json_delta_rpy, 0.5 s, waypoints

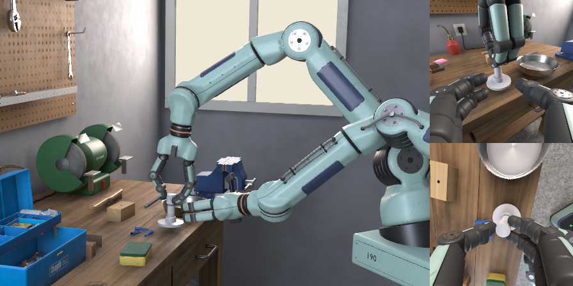R 487 -684 105, 10 -12 -99, -74 66 -16, 17, tips 0 -19 176, 15 20 178, -15 20 178. L 448 -596 79, 29 -92 -26, -95 -30 0, 48, tips 0 36 177, 15 -34 178, -15 -34 178. Camera 1317 1010 573, -49 -86 -17, -87 49 2

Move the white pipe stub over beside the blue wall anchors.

{"right": {"position": {"x": -0.7, "y": 0.3, "z": -18.5}, "rotation": {"roll": 0.4, "pitch": 0.3, "yaw": 0.0}, "grip": 0.01, "thumb": {"thumb_x": 0.0, "thumb_y": 10.4, "thumb_z": -3.8}, "index": {"index_x": 0.0, "index_y": -9.8, "index_z": -3.1}, "middle": {"middle_x": 0.0, "middle_y": -8.9, "middle_z": -3.0}}, "left": {"position": {"x": 0.5, "y": -0.1, "z": -0.3}, "thumb": {"thumb_x": 0.0, "thumb_y": -0.6, "thumb_z": 0.5}, "index": {"index_x": 0.0, "index_y": 0.1, "index_z": -0.8}, "middle": {"middle_x": 0.0, "middle_y": 0.1, "middle_z": -0.8}}}
